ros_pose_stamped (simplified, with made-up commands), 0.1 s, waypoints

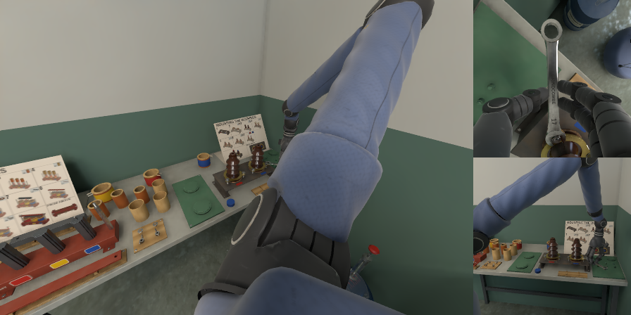R 123 -944 90, 0 10 -99, -2 99 10, 11, tips 0 -16 175, 15 17 177, -15 20 177. Base. Head -68 32. Camera 84 -93 643, 32 -78 -53, -93 -38 0
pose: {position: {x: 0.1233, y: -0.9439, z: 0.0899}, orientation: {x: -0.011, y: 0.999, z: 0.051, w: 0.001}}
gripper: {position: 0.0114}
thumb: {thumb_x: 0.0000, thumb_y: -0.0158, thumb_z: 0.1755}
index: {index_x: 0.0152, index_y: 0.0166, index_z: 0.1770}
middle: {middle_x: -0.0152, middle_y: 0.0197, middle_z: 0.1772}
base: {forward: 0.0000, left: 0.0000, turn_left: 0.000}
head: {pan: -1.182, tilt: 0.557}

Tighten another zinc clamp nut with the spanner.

pose: {position: {x: 0.1215, y: -0.9216, z: 0.0901}, orientation: {x: 0.107, y: 0.993, z: 0.055, w: 0.005}}
gripper: {position: 0.0000}
thumb: {thumb_x: 0.0000, thumb_y: 0.0095, thumb_z: 0.1625}
index: {index_x: 0.0152, index_y: -0.0044, index_z: 0.1680}
middle: {middle_x: -0.0152, middle_y: 0.0014, middle_z: 0.1702}
base: {forward: 0.0000, left: 0.0000, turn_left: 0.001}
head: {pan: -1.180, tilt: 0.558}
